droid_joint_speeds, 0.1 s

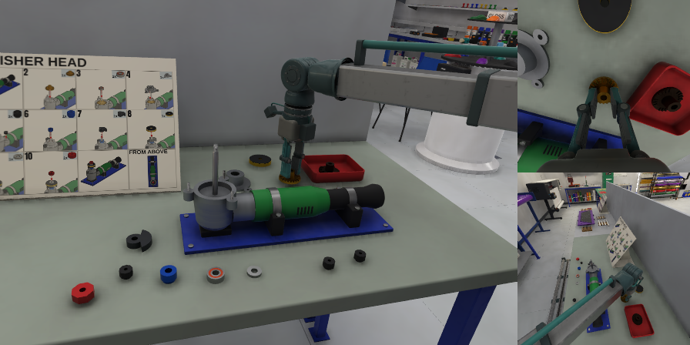R joints 56 86 219 219 0 -86 8, 550 -744 33, 0 0 -100, -90 -44 0, 22. Torso joints 687. Base. Camera 846 -4 403, -25 -86 -44, -97 25 7

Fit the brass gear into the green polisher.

[0.00, 0.25, -0.005, -0.005, 0.00, -0.26, 0.00, 0.83, 0.000, 0.000, 0.000, 0.00]
